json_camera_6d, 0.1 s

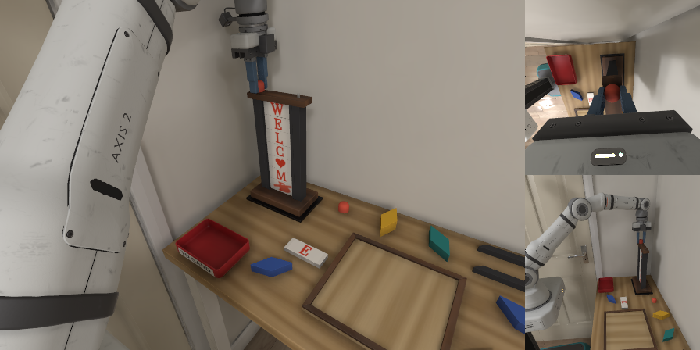R -9 -217 712, 8 84 54, 59 -48 65, 26. Base. Camera 526, -8 -84 -54
{"arm": {"position": [-0.009, -0.217, 0.712], "rotation": [-0.803, -0.261, 0.536, 0.590, -0.476, 0.652], "gripper": 0.026}, "base": [0.000, 0.000, 0.000]}

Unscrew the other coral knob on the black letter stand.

{"arm": {"position": [-0.009, -0.218, 0.711], "rotation": [-0.987, -0.001, 0.161, 0.136, -0.543, 0.829], "gripper": 0.000}, "base": [0.000, 0.000, 0.000]}
